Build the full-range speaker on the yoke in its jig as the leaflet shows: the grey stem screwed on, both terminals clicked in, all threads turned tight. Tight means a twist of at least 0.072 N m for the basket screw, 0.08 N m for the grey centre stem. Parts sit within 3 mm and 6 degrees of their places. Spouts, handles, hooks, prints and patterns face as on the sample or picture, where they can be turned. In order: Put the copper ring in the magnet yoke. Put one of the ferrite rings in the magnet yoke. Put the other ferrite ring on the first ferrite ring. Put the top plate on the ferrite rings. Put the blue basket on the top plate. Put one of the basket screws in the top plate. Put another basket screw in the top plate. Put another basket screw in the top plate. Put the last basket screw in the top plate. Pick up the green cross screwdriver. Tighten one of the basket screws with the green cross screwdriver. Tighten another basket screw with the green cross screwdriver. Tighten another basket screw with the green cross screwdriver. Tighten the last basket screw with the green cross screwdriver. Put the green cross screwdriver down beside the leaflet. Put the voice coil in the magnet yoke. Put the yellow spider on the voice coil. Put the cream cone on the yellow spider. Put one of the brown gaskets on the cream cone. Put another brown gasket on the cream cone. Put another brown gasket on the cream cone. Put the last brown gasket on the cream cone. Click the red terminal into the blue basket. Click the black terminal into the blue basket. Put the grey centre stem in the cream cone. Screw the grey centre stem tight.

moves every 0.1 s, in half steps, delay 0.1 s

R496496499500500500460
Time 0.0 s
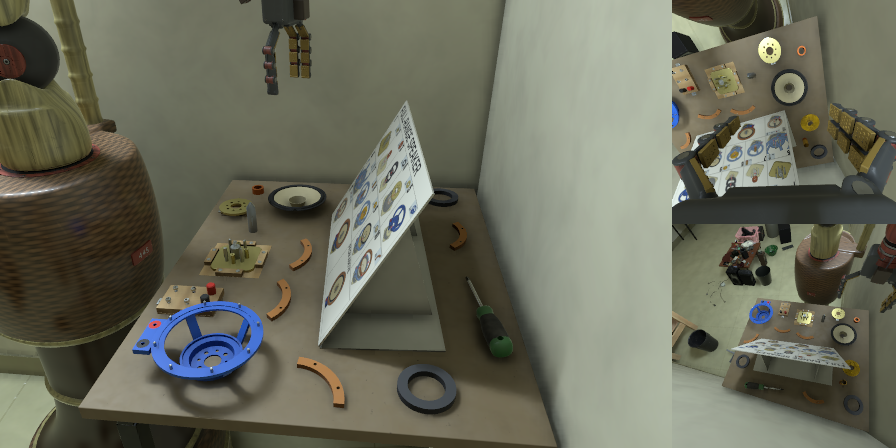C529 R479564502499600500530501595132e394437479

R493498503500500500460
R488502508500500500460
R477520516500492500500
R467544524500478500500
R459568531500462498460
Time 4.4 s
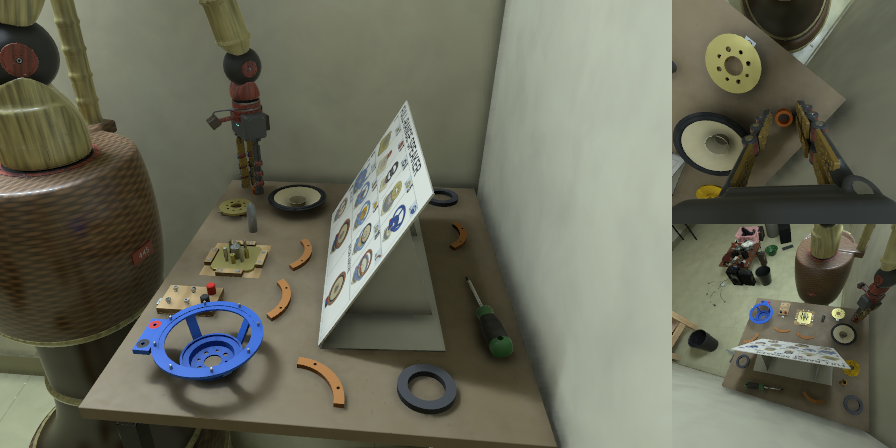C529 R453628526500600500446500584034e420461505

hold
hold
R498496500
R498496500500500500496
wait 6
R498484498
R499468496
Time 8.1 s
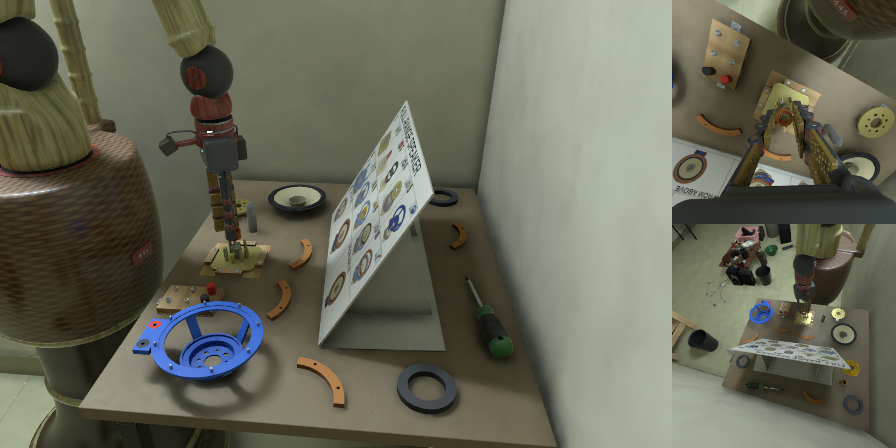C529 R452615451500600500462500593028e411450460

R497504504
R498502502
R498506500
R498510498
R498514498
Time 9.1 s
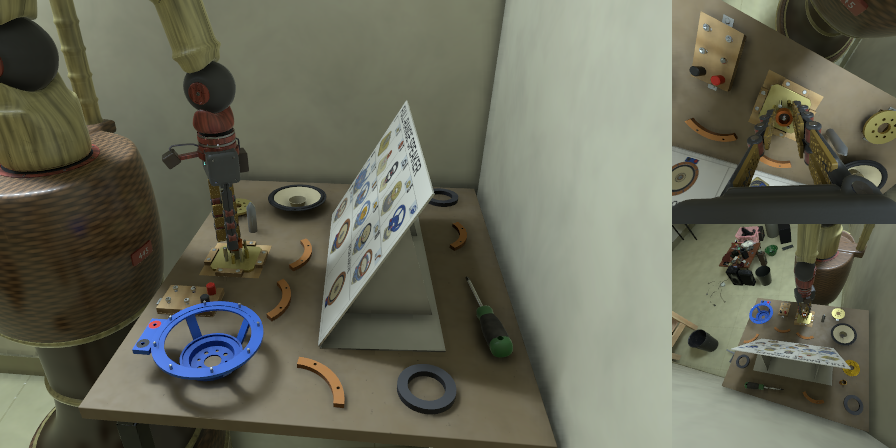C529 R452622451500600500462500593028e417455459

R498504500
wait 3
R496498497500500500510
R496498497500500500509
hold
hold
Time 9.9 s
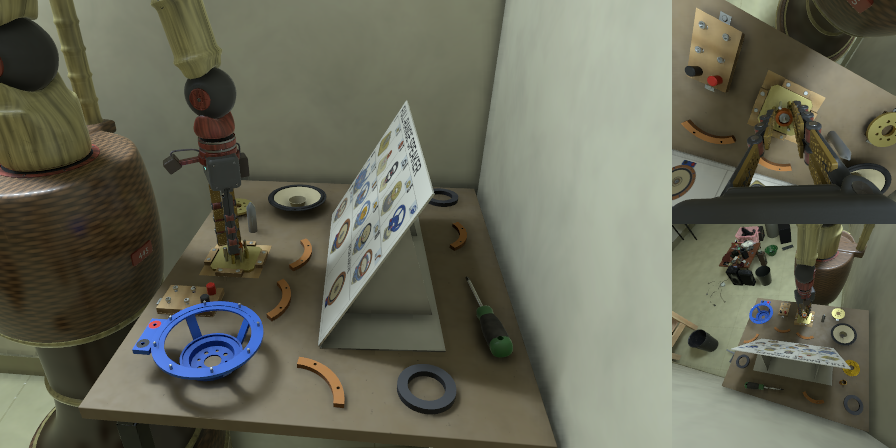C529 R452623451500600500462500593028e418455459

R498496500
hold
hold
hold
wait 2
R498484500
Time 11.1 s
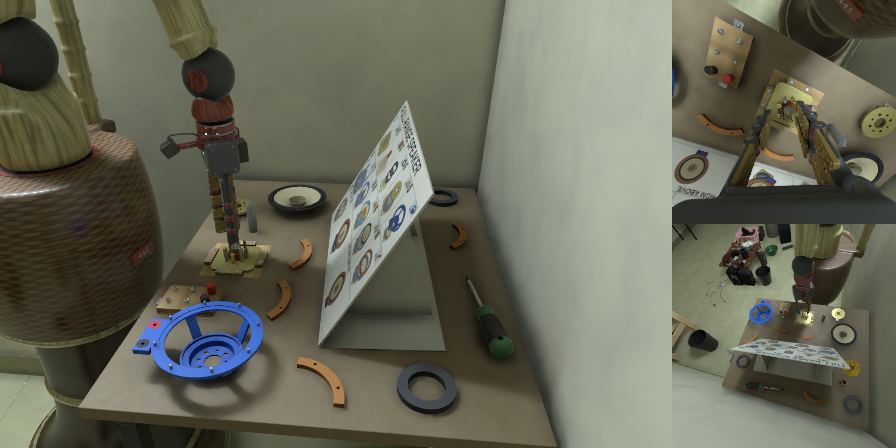C529 R454613447500600500463500593038e410450459

R546482399500518500540
R547492393500526500540
R547498393500526500540
R545500394498522500537
R545500394498520500500
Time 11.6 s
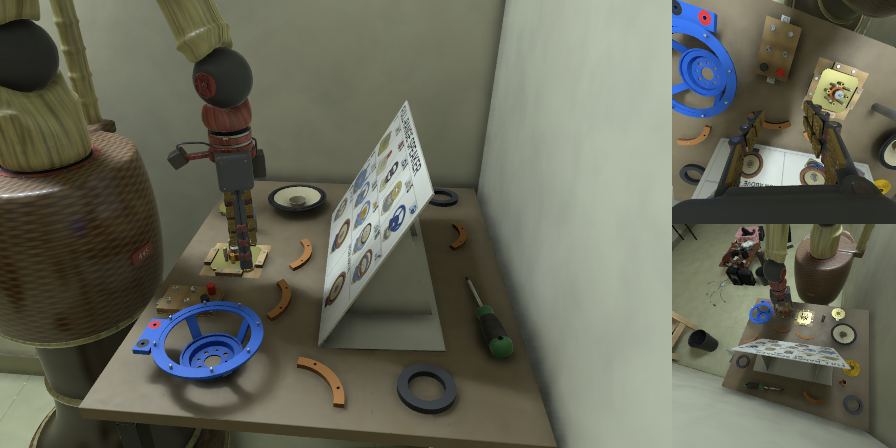C529 R466611421500600501480499598073e416454446

R545502394498520500500
R547502395498520500500
R547502395498520500500
R547500395498520500500
R546500397498518500500
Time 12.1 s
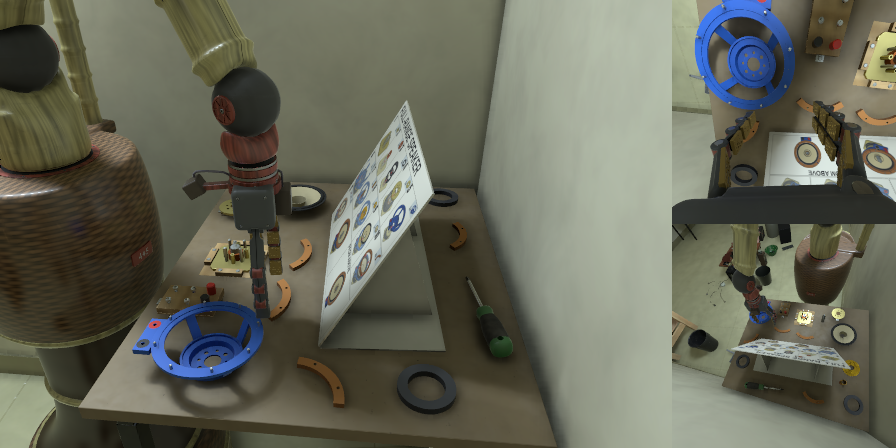C529 R479612394500600501498499600092e423462431

R546500397498518500500
R546500397496520499500
R550502400496522499500
R557502405498524498500
R571502418498526498500
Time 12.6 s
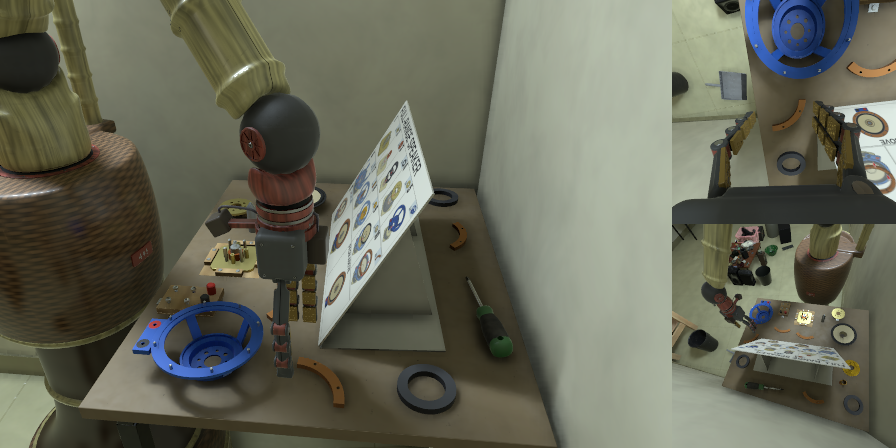C529 R492613368500600501516499599092e430475418

R584504435498526500500
R597506470498524500500
R608508500498522498500
R608508531498520498500
R603510546498522498500
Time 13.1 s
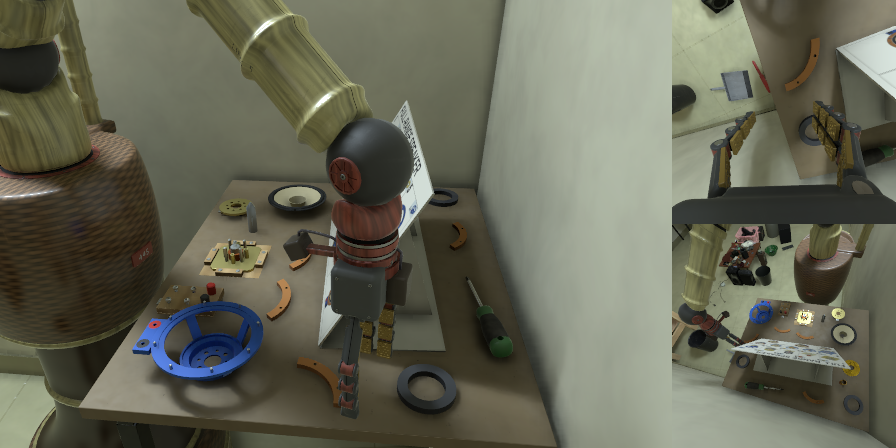C529 R516616360499600501537499593092e443492414

R592520552498518498500
R581532546498514498500
R551538530
R524532515
R503516505
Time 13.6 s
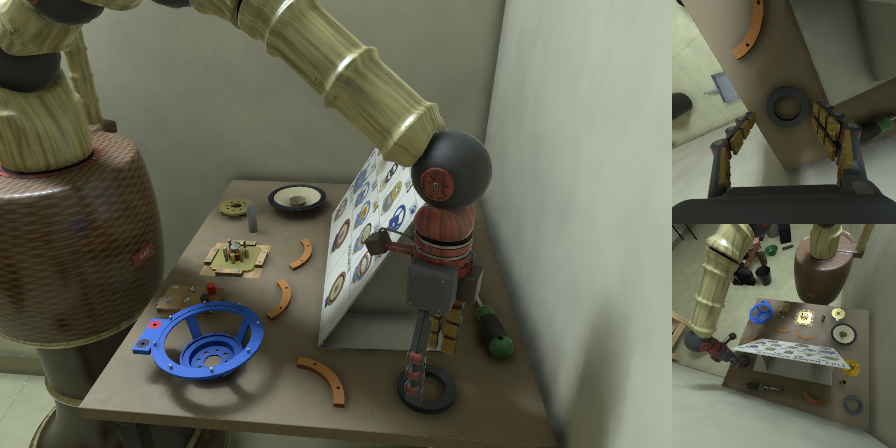C529 R533624369499600500546500589092e453505417

hold
hold
hold
hold
hold
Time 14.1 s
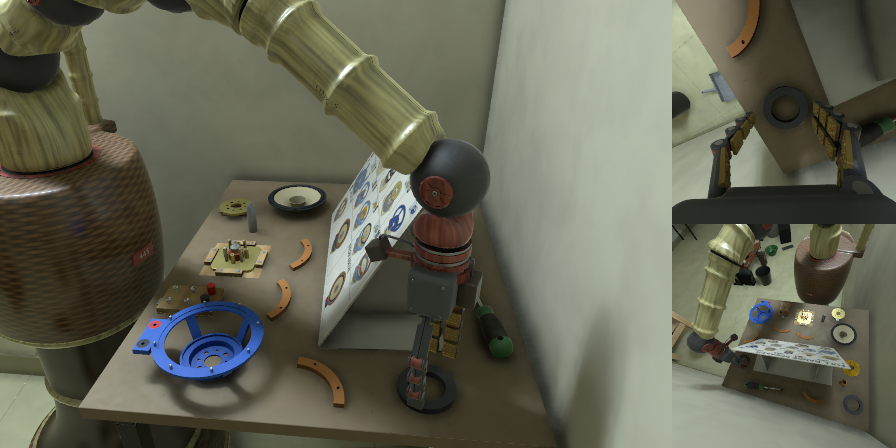C529 R533625369500600500546500589092e453505417

hold
R497496506
hold
hold
hold
R498502502
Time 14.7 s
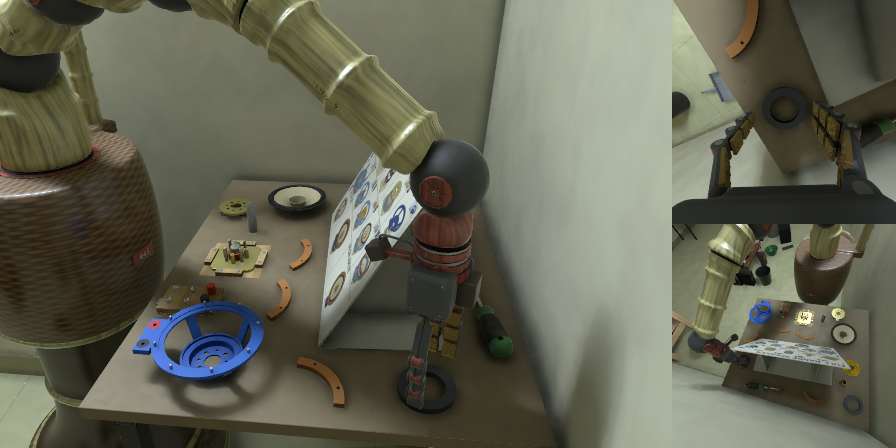C529 R533625370500600500546500589092e453505418

R497510504
R497518506
R497518506
R497514504
R498508502
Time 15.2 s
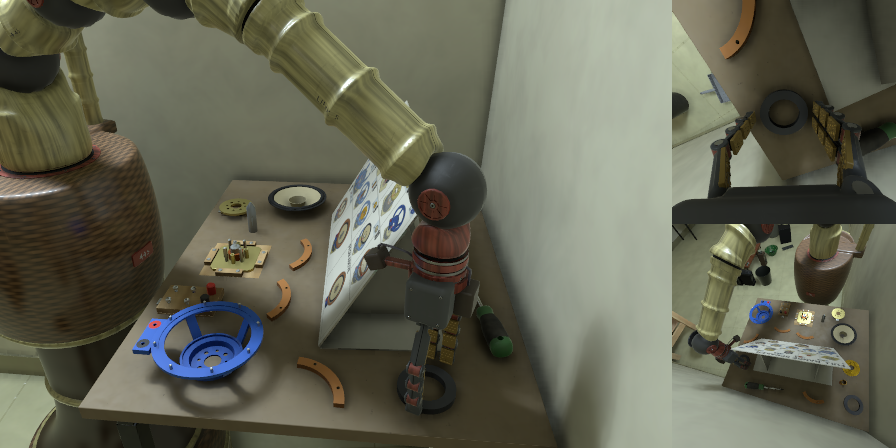C529 R533629370500600500546500589092e454507417

hold
hold
R500494502500500500482
hold
hold
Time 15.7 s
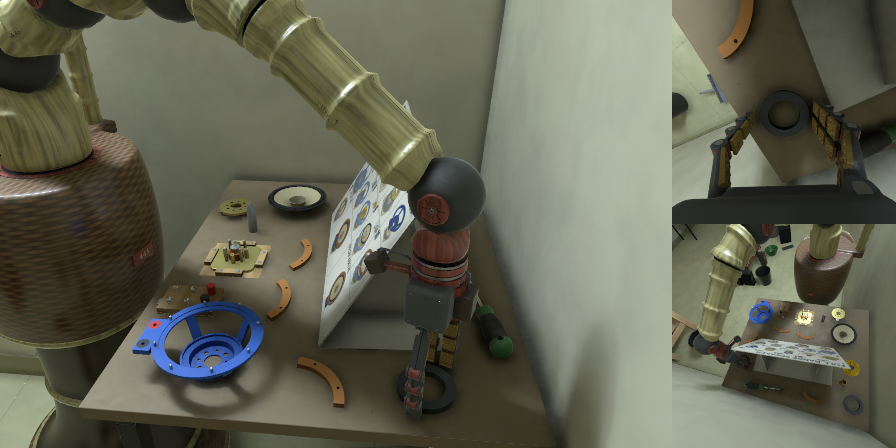C529 R533630370500600500546500589091e454508417

hold
hold
hold
hold
R498496502500500500496
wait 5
R498482502
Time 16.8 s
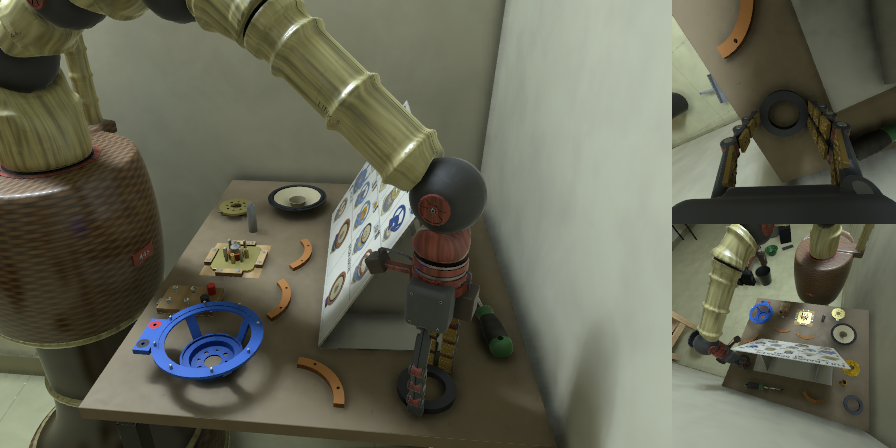C529 R533630370500600500546500589077e454508417

R494462501
R484428499
R464410497
R432420491500498500500
R403450487500496500500
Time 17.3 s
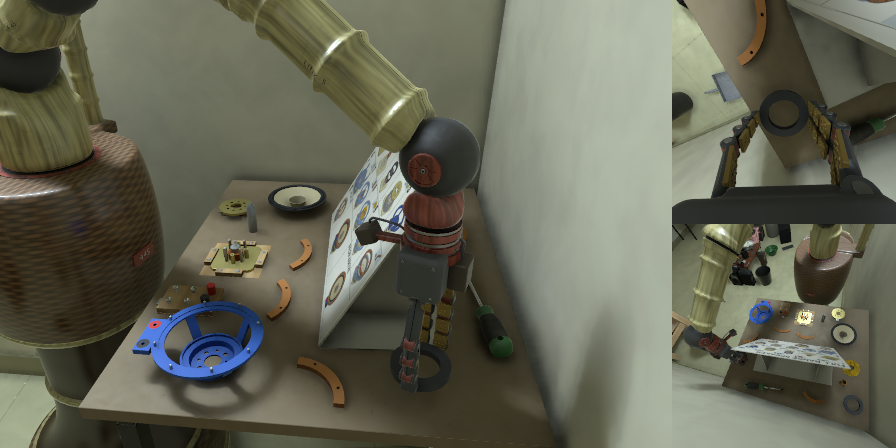C529 R527615369501600500546500589077e448493418

R385476486500494502500
R382484488500494502500
R386488511502494502500
R395488539502494502500
R413490573500494502500
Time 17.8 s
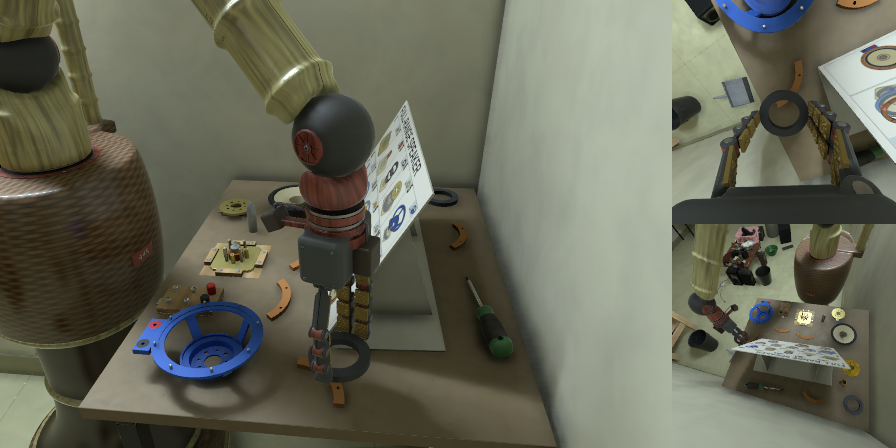C529 R498612369501600500541499591077e432476419

R433490597500494502500
R442494611500494502500
R446492610502494502500
R444494610502494502500
R445492608502494500500
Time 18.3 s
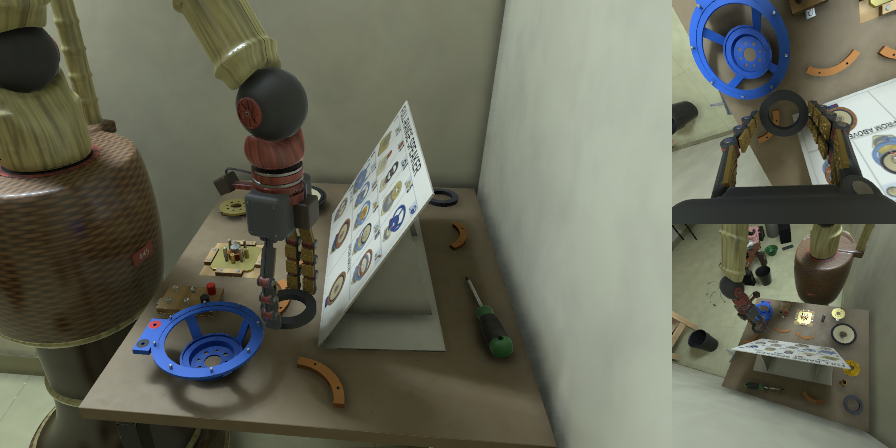C529 R483610395500600499536500593077e423462433

R444494610502494500500
R445492608
R445494608502496502500
R445492608502494502500
R445492608502494500500
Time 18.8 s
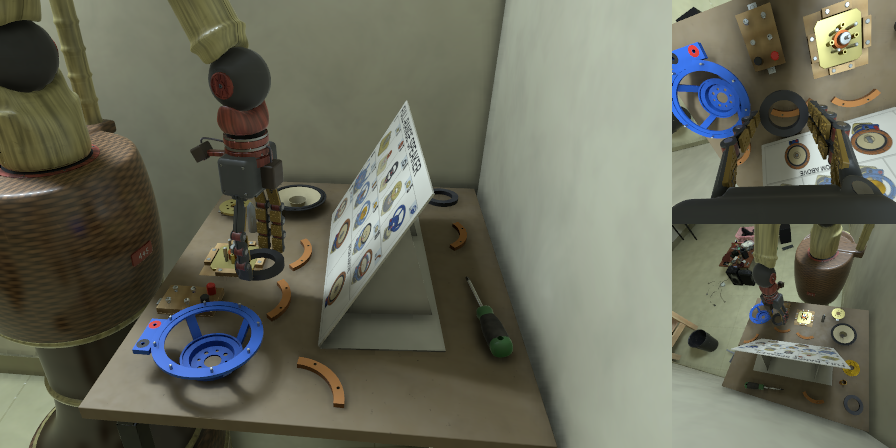C529 R469610422500600499532501595077e415454448

R445492608502494500500
R443496607504494501500
R448500604504494501500
R456520583
R468540559502498500500
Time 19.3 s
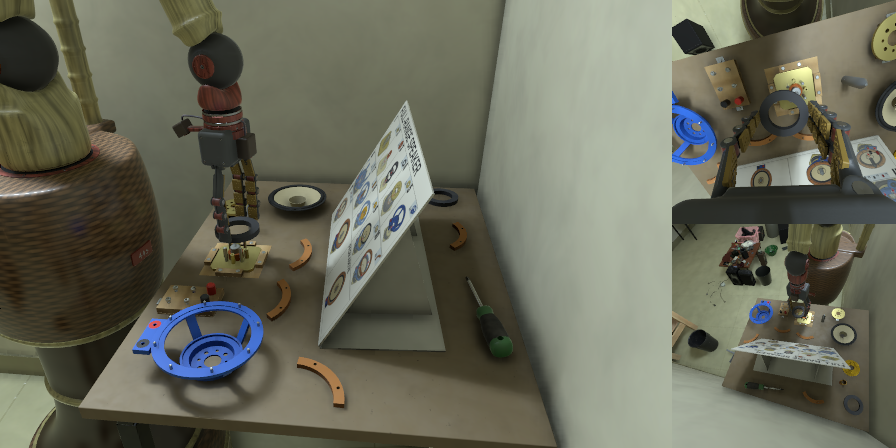C529 R455611448500600499527500596077e408449460

R484546530
R494538509
R500518500
hold
R498494500
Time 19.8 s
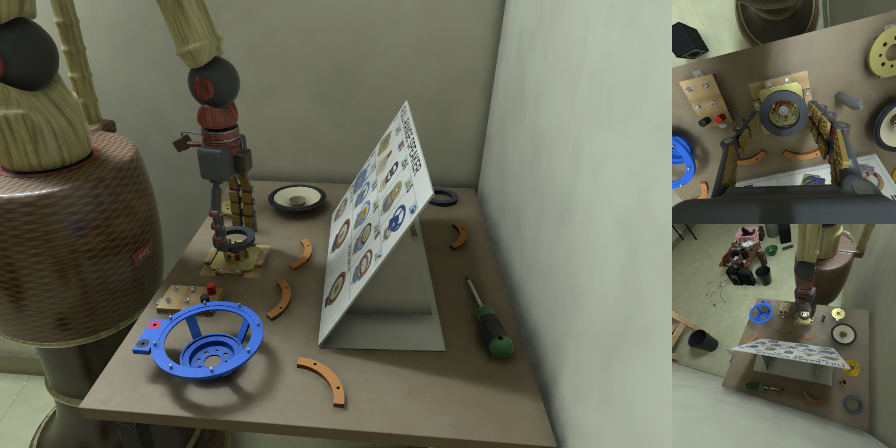C529 R454619452500600500527500596077e414453461

hold
hold
hold
hold
R499496496
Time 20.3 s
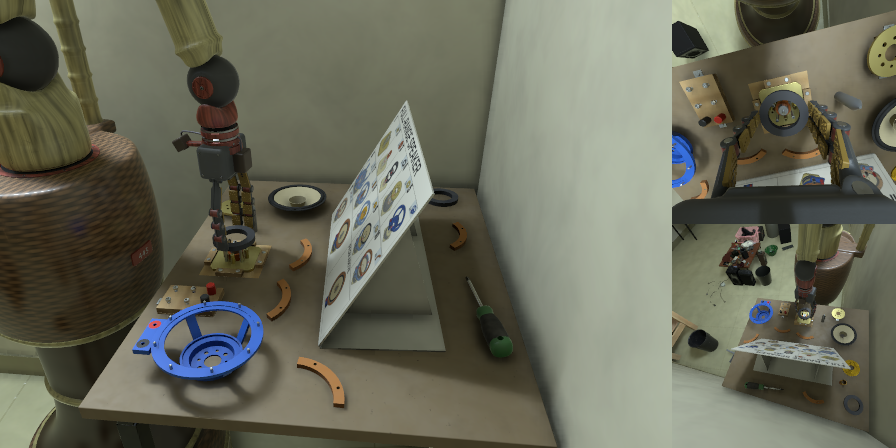C529 R454619452500600500527500596077e414453461

R499496496
hold
hold
R498498500500498500500
R496500499
R496504499
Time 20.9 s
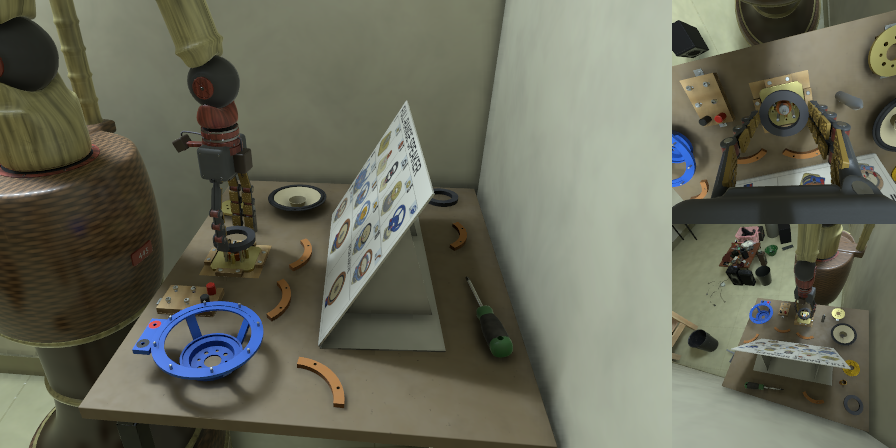C529 R454619452500600500526500597077e414453460

R496508499
R498512500
R498514500
R498516500
R496516499
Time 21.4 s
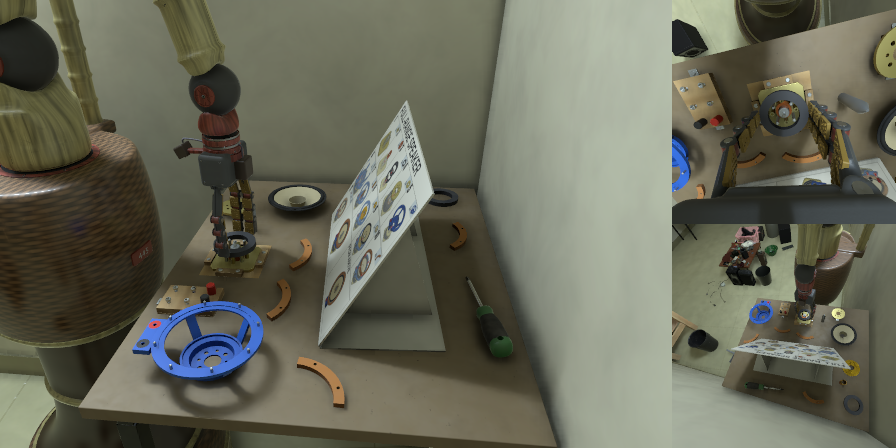C529 R454623452499600500526500597077e417456460

R496516499
R496516499
R498514498
R500510498
hold
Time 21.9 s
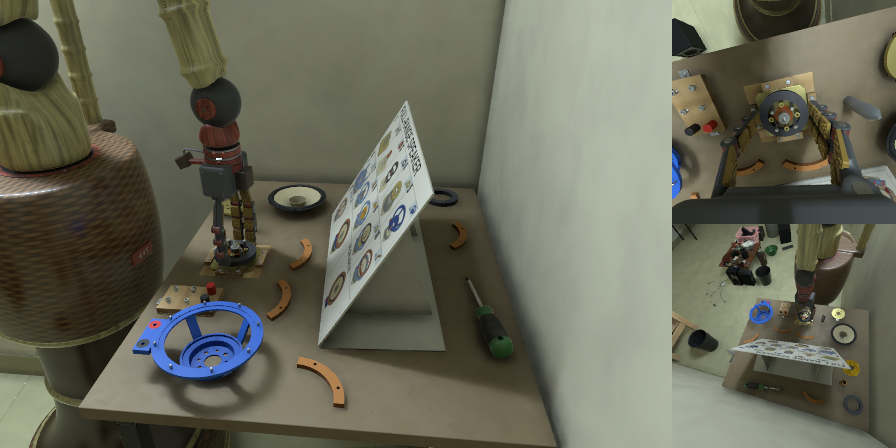C529 R454628452500600500526500597077e421459459

hold
R496496499
hold
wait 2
R498498500500500500511
Re518496493
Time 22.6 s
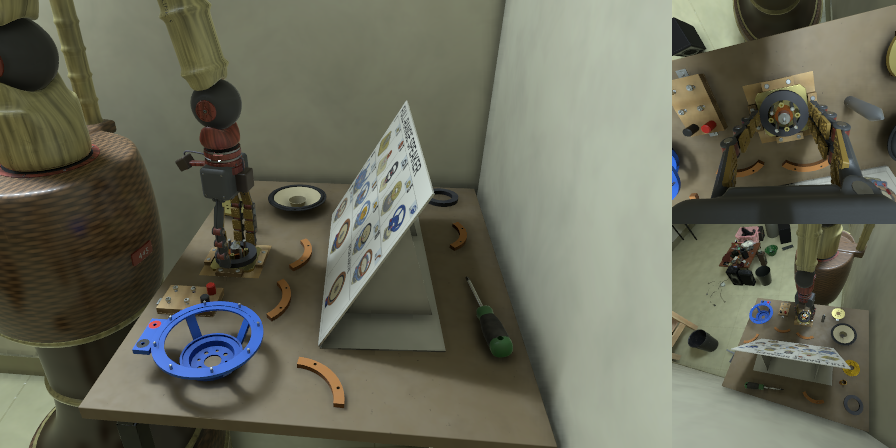C529 R454628452500600500526500597077e421460459

hold
hold
hold
hold
hold
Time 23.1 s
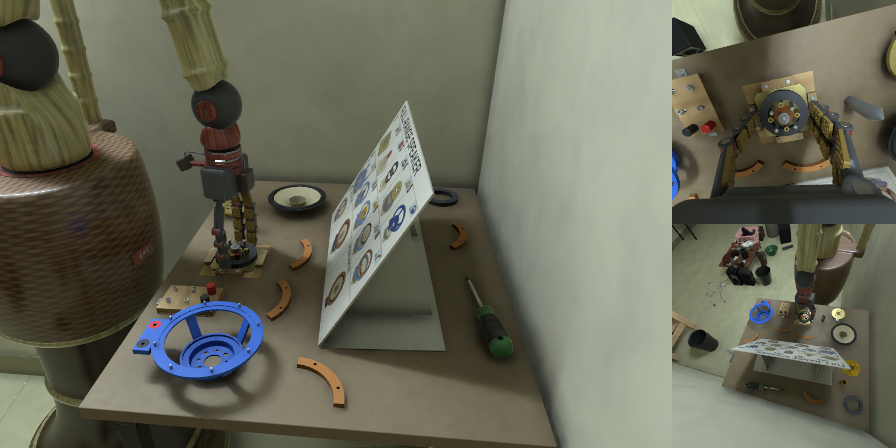C529 R454628452500600500526500597088e422459459

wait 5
R496496499
hold
hold
hold
R496484499
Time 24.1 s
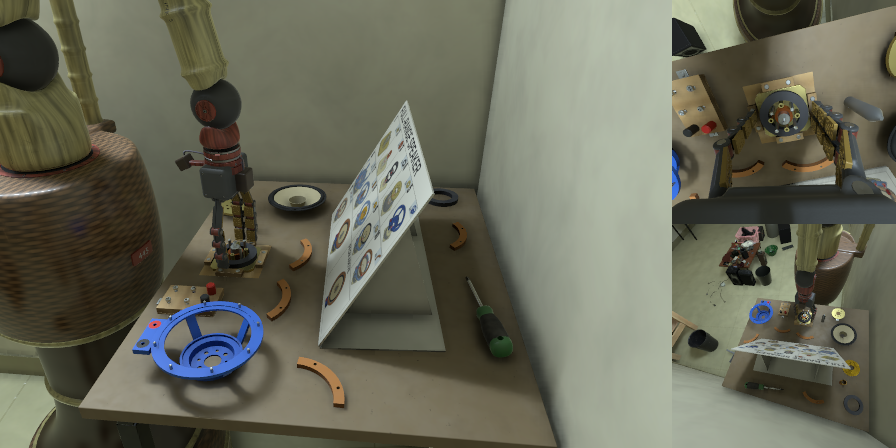C529 R454628452500600500526500597089e422459459

R498466500
R501440504
R508424512500500500504
R526424535500496500500
R546438560502492500500
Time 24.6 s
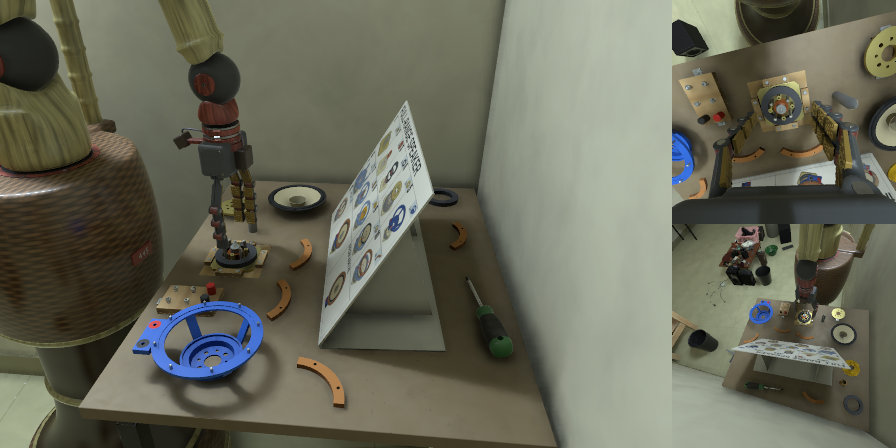C529 R455614455500600500525500597089e411450463

R562466581502490500500
R570490593502488500500
R573504597500488500500
R573504597502488500500
R569504595502488498500
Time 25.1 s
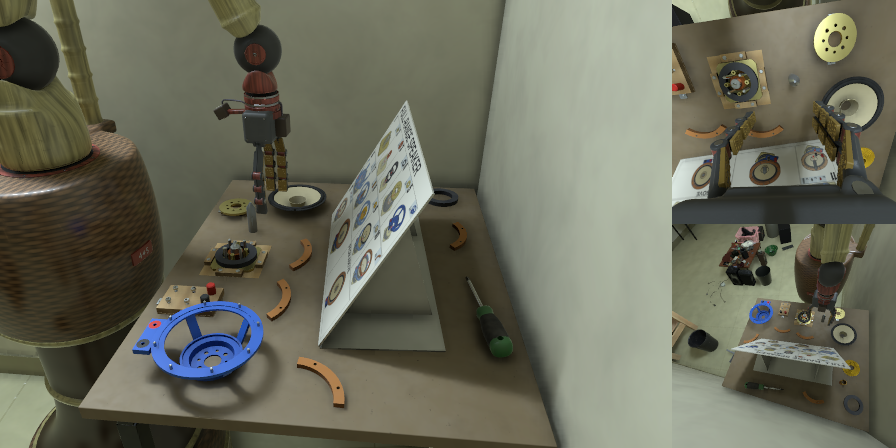C529 R473611478499600499516501599093e418452475

R569502595502488498500
R569502595502490498500
R573502597502488498500
R571504597502488498500
R573504595502488498500
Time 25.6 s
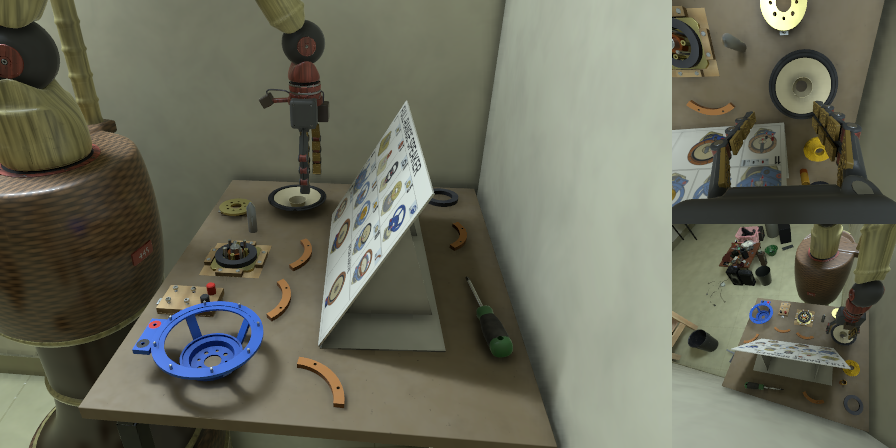C529 R491612502499600499505501600093e429459487

R576504590502488498500
R583504579502488498500
R596504553502488498500
R607504527502488498500
R615504504502488498500
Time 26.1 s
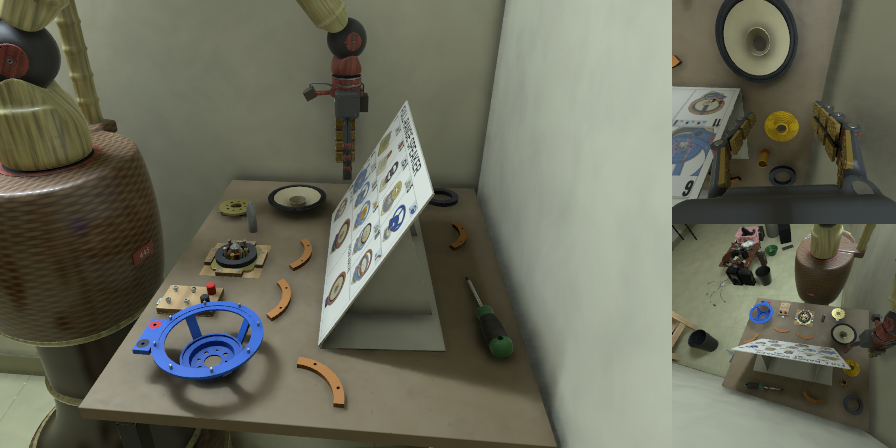C529 R514614519499600499495501600093e442471496

R617506494502490498500
R618506490500490498500
R616504492501488496500
R616504490501488496500
R614506489501488496500
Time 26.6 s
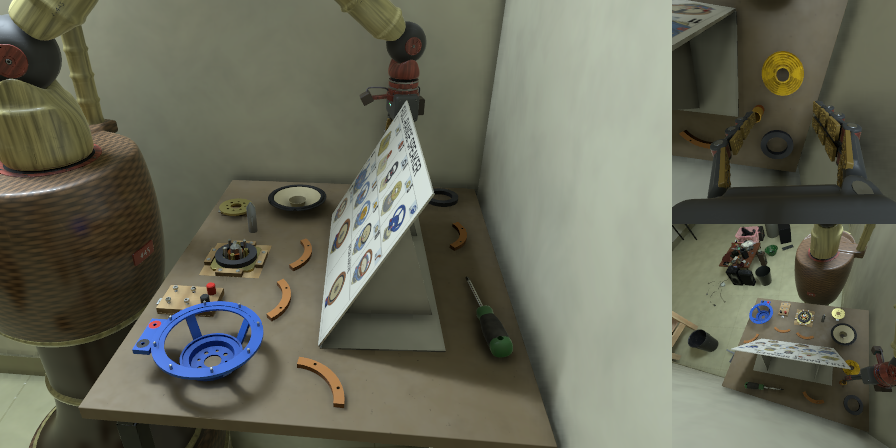C529 R545616517499600500485500599093e458490495

R606518490500490498500
R591530491500490498500
R556538494
R523534498
R502518498
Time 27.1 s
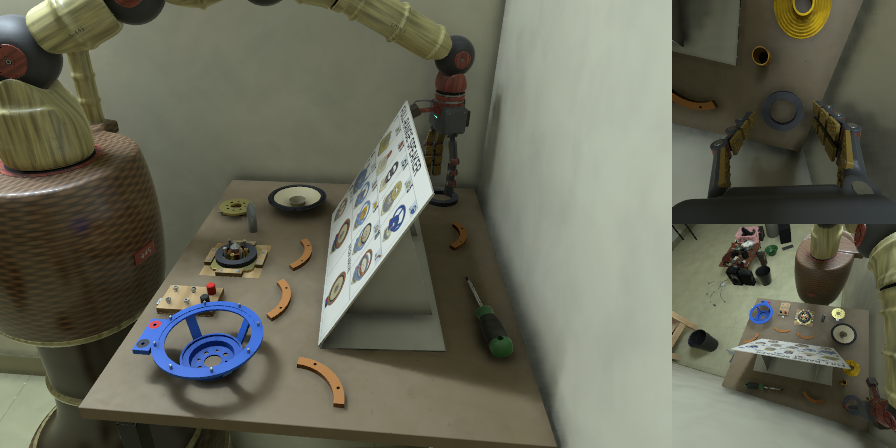C529 R564624516499600500479500598093e469512494

R496502499
hold
hold
hold
R500504498
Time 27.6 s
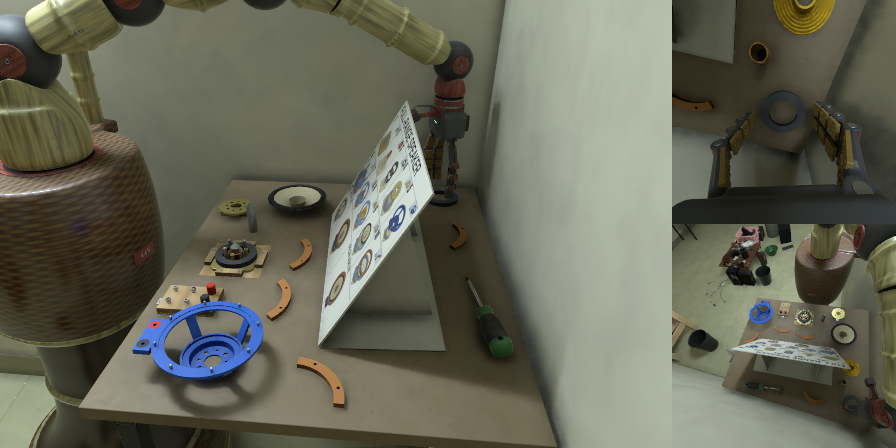C529 R564625516500600500479500598093e469513495

R502510498
R501516496
R501516496
R498514498
R498508500
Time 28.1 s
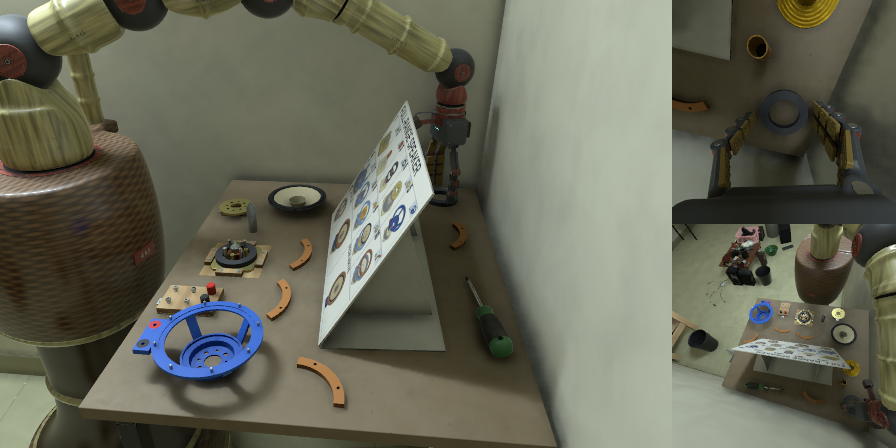C529 R565630516499600500479500598093e471517494

R496502499
hold
hold
R498494500500500500482
hold
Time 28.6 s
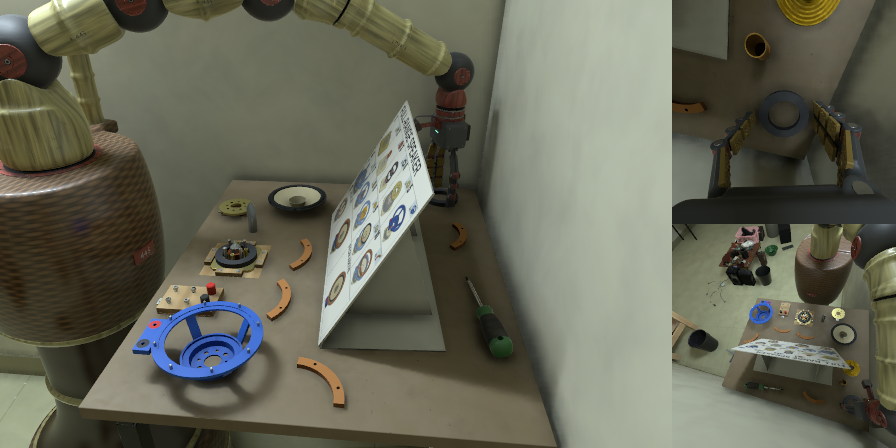C529 R565630516500600500479500598093e471518495

hold
hold
hold
hold
hold
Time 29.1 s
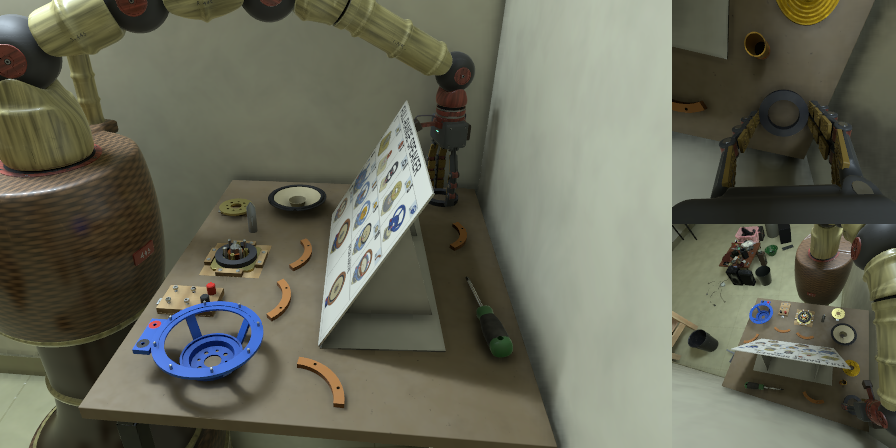C529 R565630516500600500479500598078e471518495

hold
hold
R496496497500500498495
hold
hold
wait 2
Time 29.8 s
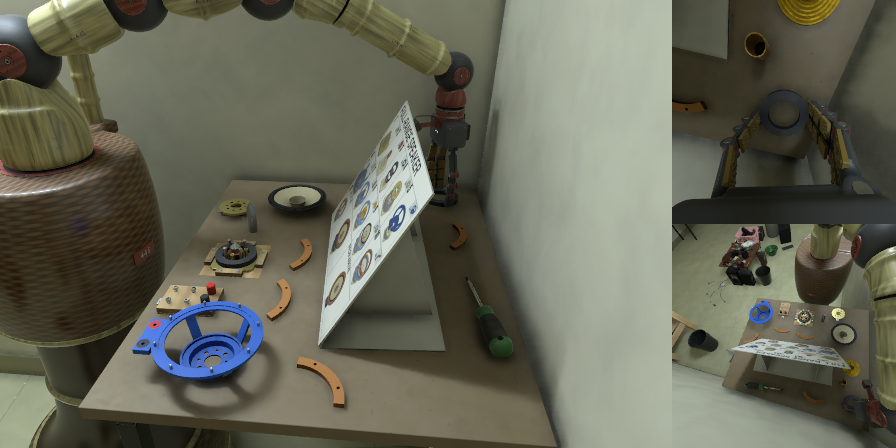C529 R565630516500600500479500598078e471517495

R496496499500500500500
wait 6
R494480499
R490464498
R473434501
R449420502
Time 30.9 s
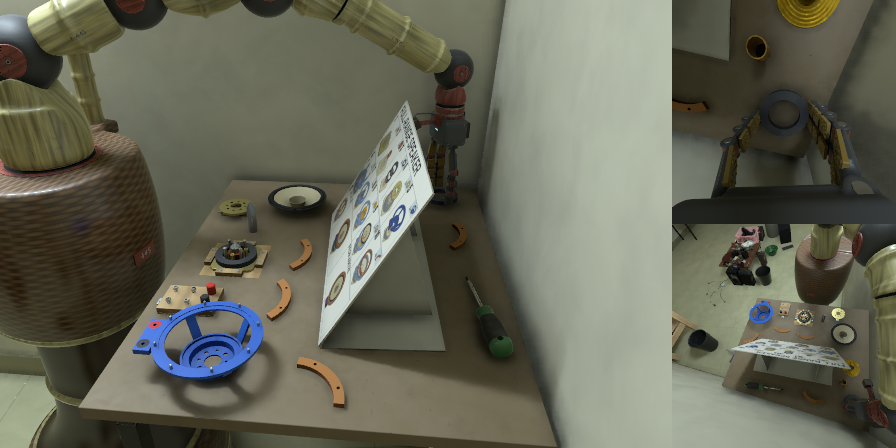C529 R565626516500600500479500598077e469511494

R420424505500506500500
R399444505500512502500
R387470507500514502500
R385480506500512502500
R381490506499512504500
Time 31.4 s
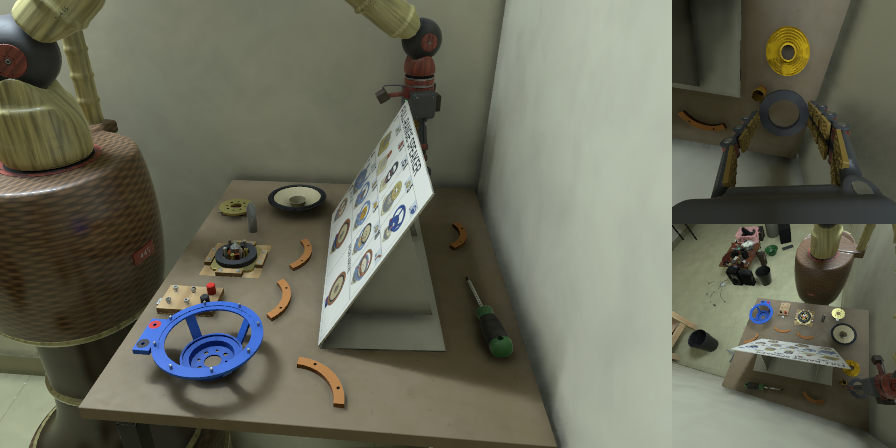C529 R542613517501600500486500599077e454484495

R381490504502512502500
R381492494502512502500
R383490484500512502500
R388490468500512502500
R392490457500512502500
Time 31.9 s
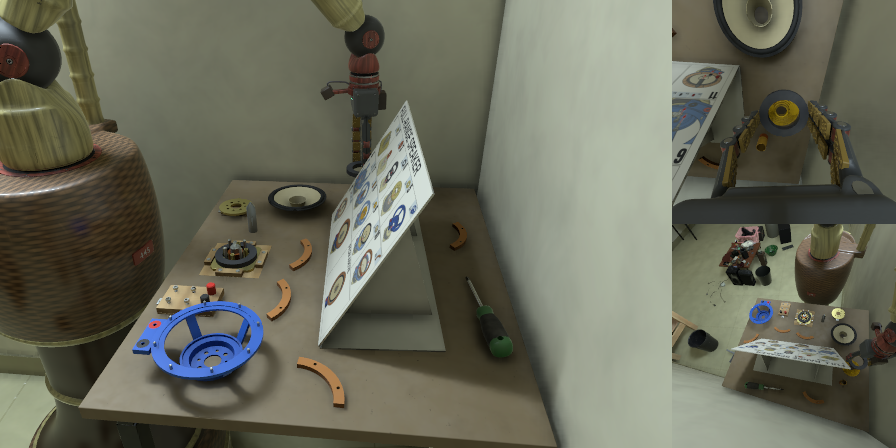C529 R513612516501600500496500600077e438468493

R399492440500512502500
R408492427500512502500
R416492417500512502500
R424492410500512502500
R426492406500512502500
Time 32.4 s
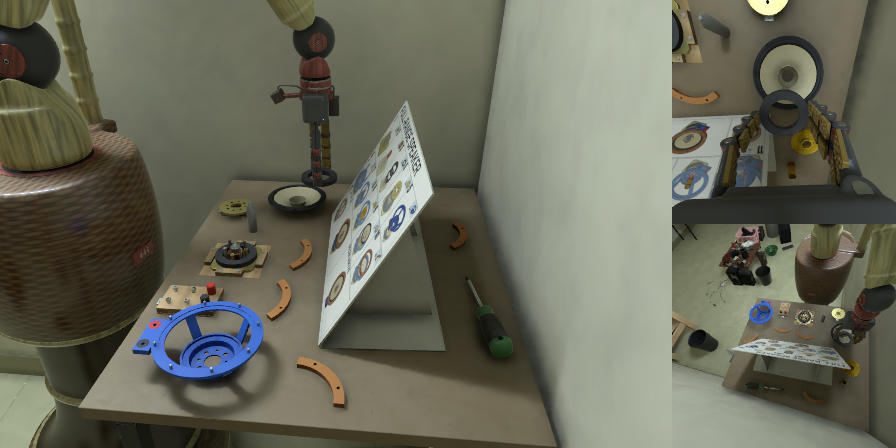C529 R489611499501600501507499600077e425457484

R426494406500512502500
R426494406498512502500
R428494407498510502500
R429492405498510500500
R429494405498512500500
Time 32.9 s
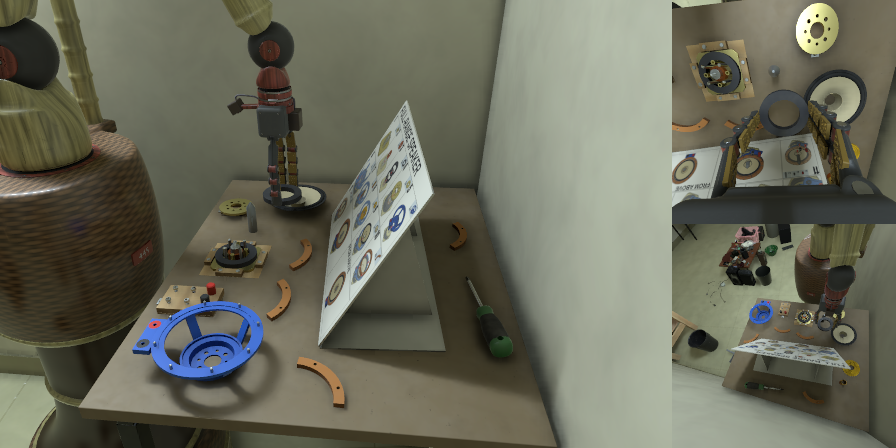C529 R471610476500600501517499599077e414451472

R427496405498514502500
R432502410498514502500
R443522424498510502500
R458538445
R477542469
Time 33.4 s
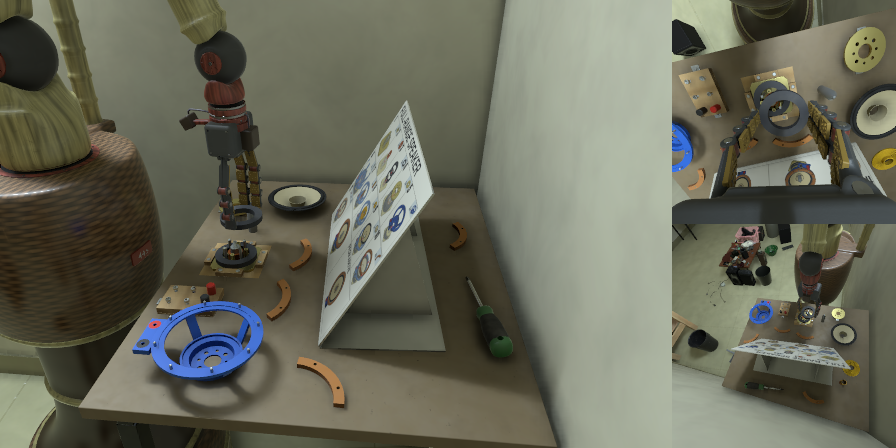C529 R455613454500600501527499596077e409451462

R492534488
R500518498
hold
hold
hold
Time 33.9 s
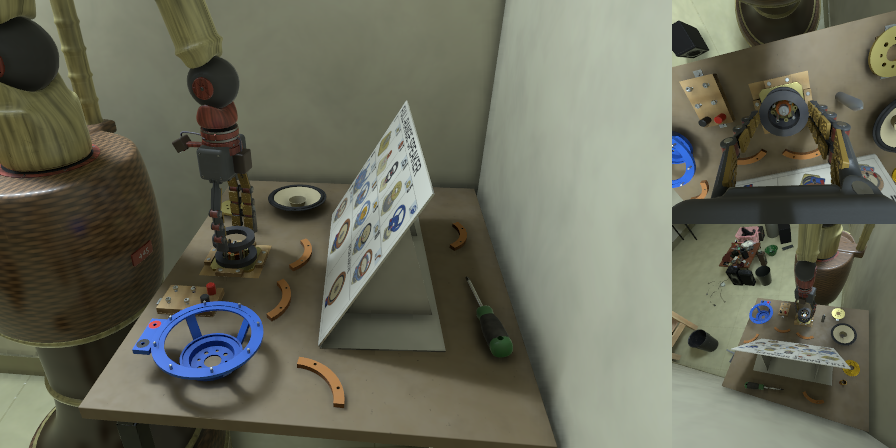C529 R454619452500600500527500596077e413453461

hold
R498500498
R498506498
R498512498
R498518500
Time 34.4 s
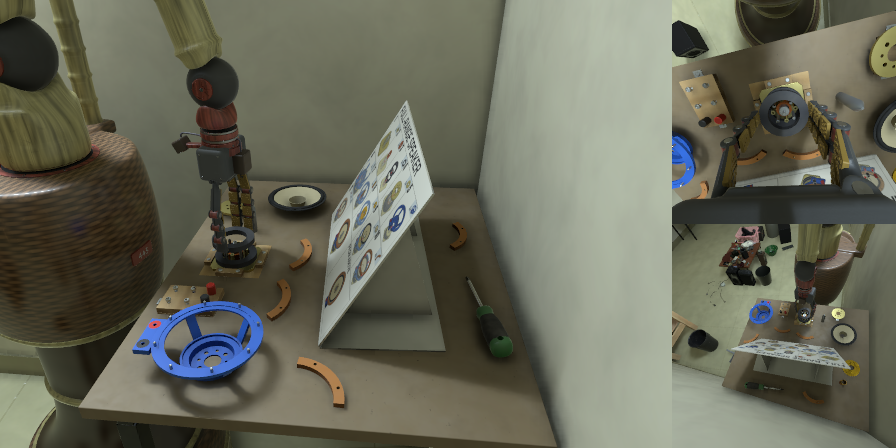C529 R454620452500600500527500596077e415455460

R498518500
R496518499
R498512498
R496506497
R498500500
